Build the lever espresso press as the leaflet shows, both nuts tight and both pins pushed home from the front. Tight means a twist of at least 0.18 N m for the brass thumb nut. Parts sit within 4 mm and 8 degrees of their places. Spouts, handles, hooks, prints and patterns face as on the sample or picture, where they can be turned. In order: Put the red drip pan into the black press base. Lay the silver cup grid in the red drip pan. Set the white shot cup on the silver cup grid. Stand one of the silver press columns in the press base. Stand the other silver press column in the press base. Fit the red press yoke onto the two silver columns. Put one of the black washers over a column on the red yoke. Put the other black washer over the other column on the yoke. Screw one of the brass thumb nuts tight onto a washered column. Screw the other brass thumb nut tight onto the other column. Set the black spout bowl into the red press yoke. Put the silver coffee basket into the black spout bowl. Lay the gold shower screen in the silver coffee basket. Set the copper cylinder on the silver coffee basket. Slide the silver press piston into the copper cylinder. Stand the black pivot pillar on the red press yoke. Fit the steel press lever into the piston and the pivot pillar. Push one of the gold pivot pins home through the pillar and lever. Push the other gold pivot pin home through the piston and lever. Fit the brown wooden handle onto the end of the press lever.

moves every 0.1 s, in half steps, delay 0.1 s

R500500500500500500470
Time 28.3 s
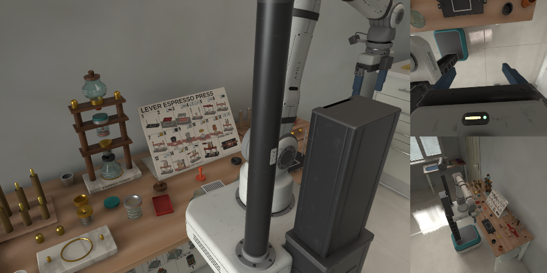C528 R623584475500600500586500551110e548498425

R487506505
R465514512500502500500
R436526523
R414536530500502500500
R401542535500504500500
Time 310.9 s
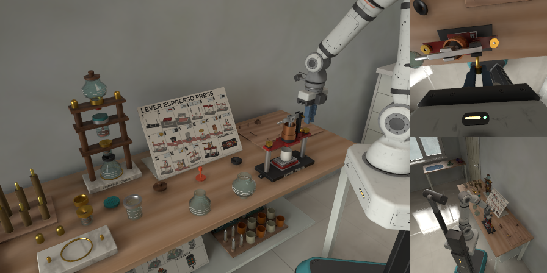C528 R593626513500600499586500551013e633498466

hold
hold
R496500507
R491500513
R490500518
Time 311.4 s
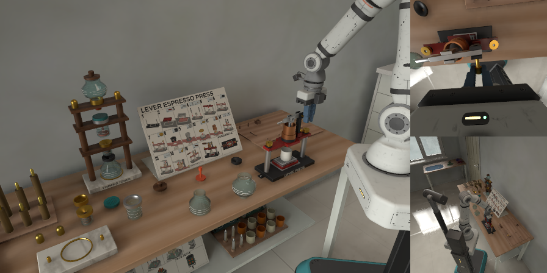C528 R592626514500600499586500551013e632498467

R490500518499500499500
R492498515
R492498512
R493500510499500499500
R493500510
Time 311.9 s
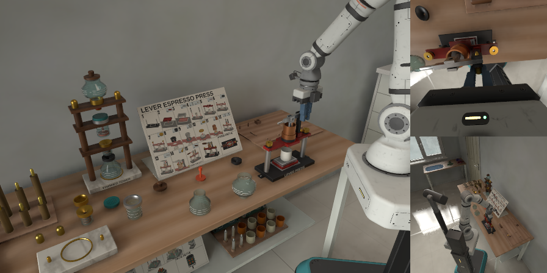C528 R590626518501600498586500551013e630499470

R493500510
R493498510500500500500
R493498510
hold
R495500509
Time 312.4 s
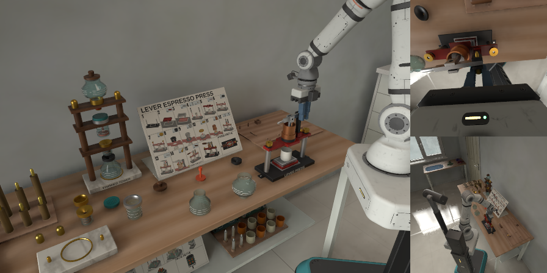C528 R589626518502600496586500551013e629499472

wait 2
R497500503503502503500
R500502497504502504500
R503502494507500504500
R505502491
hold
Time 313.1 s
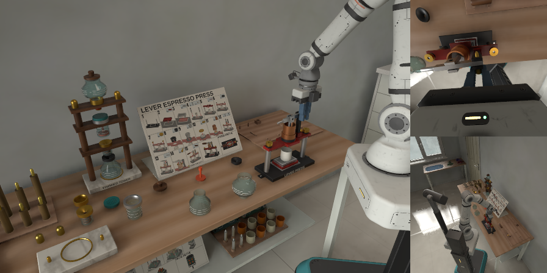C528 R590626518500600500586500551013e630499470

R501500496501500501500
hold
hold
R501500499500500500514
hold
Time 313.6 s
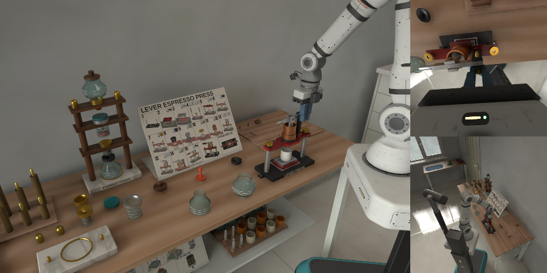C528 R590626517500600500586500551013e631499469

hold
hold
hold
hold
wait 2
R500478500500500500506
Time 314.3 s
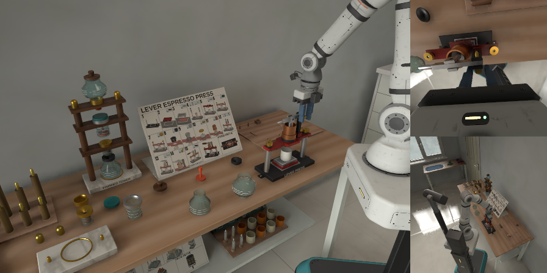C528 R590626517500600500586500551027e631499469

R500456506
R508444526
R517448553
R524468581501500501500
R529494593
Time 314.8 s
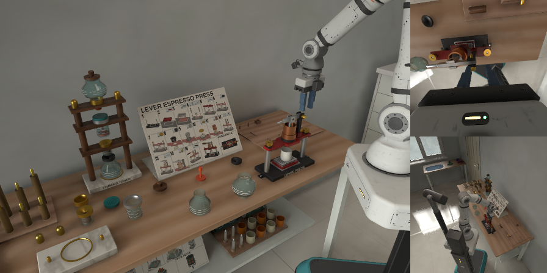C528 R593615526499600501586500551033e635498466

R531528593
R528554588503498500500
R525570579
R524576575
R524578575503500503500
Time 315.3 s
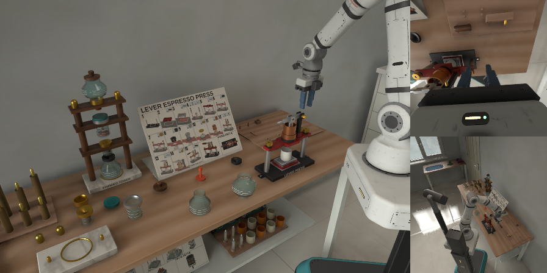C528 R601627548499600502586500552033e629503487

R523580572
R523578572504500501500
R523578572
R523578572
R523578572503500500500
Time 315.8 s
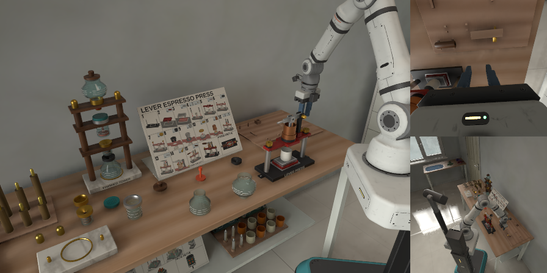C528 R607646565497600503586500552033e626513506

R522572568504500501500
R519566563
R515550549
R511534532501498501500
R505514515
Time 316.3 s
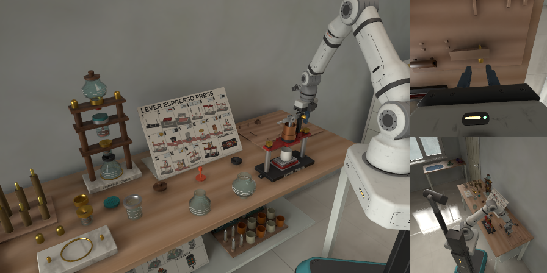C528 R612663581497600505585500552033e626528525

hold
hold
R500500500
R500502500
R500516500500502500500
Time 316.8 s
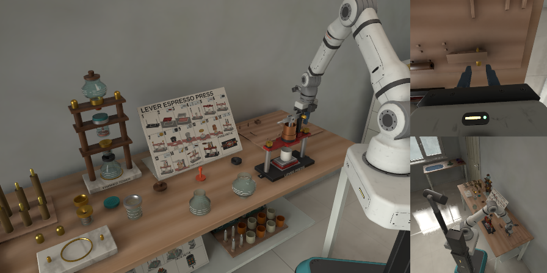C528 R612663582496600505585500552033e626529526

R500532500
R500544500
R500544500
R500536500
R500524500
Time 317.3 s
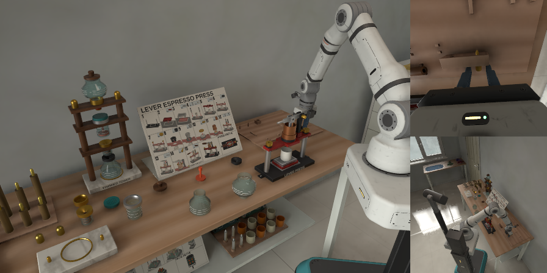C528 R612673582496600505586500552033e625535531

R501512499
hold
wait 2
R500500500500500500467
hold
hold
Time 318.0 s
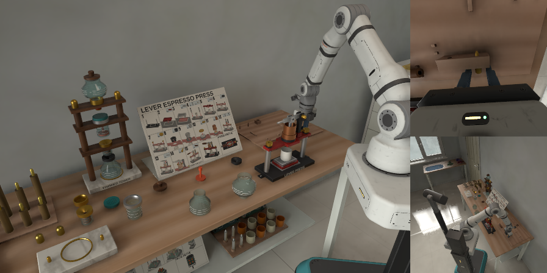C528 R612675582496600505586500552033e625536532

hold
hold
hold
hold
hold
R509498484496500496500
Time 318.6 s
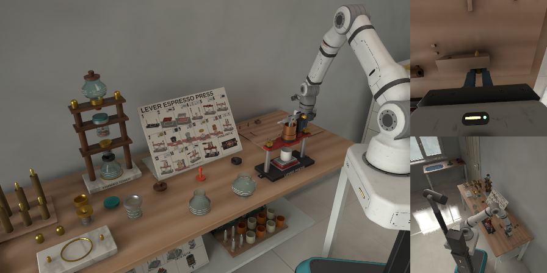C528 R612675582496600505586500552013e625536532

R520498466493500493500
R524496462491500495500
R520496466494500497500
R516488471
R511474467
